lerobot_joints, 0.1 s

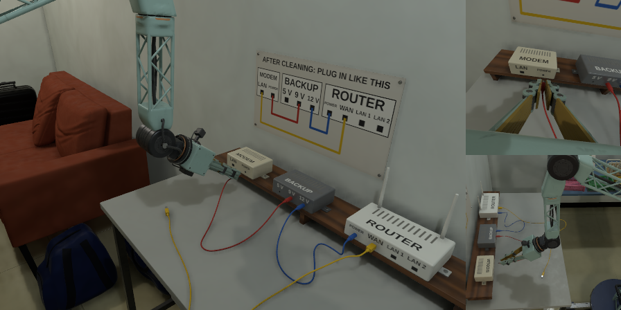R joints 6 63 122 -6 -59 -1, 902 -66 98, 81 0 -59, 0 -100 0, 11. Torso joints 248. Base. Camera 246 -870 672, 57 70 -44, 78 -63 1
{"j1.pos": 6.2, "j2.pos": 63.2, "j3.pos": 122.0, "j4.pos": -5.8, "j5.pos": -59.2, "j6.pos": -0.7, "grip.pos": 6, "t1.pos": 248.3, "forward.pos": 0.0, "left.pos": 0.0, "turn_left.pos": 0.0}

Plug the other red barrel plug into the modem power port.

{"j1.pos": 5.9, "j2.pos": 63.3, "j3.pos": 120.5, "j4.pos": -5.7, "j5.pos": -57.9, "j6.pos": -0.3, "grip.pos": 0, "t1.pos": 248.2, "forward.pos": 0.0, "left.pos": 0.0, "turn_left.pos": 0.0}
